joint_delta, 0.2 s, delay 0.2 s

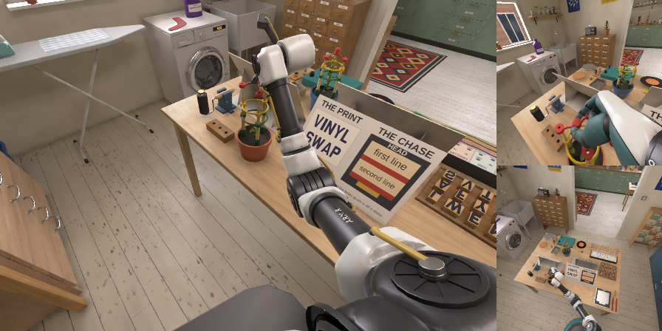R joints 47 20 90 10 -82 65, 663 -374 337, 55 39 -74, 58 -81 0, 6, tips 15 33 124, 15 63 125, 7 45 63, -10 43 56, -22 41 51. Torso joints 371. Base. Head -27 47. Camera 75 -41 671, 59 -31 -74, -45 -89 1

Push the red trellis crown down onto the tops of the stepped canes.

R489494503479503510494t501508498i501492498m500500500r500499500l501500500 B500500500
